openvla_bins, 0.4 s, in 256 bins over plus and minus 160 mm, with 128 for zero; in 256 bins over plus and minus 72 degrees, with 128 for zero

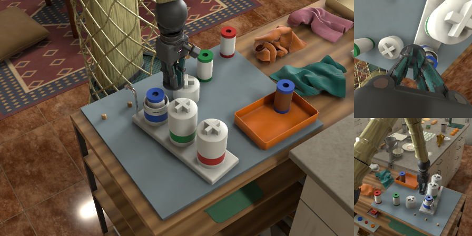R -11 -120 1416, 2 67 74, -71 53 -46, 13. Camera 1940, -2 -67 -74

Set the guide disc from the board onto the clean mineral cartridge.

91 144 117 128 128 128 16
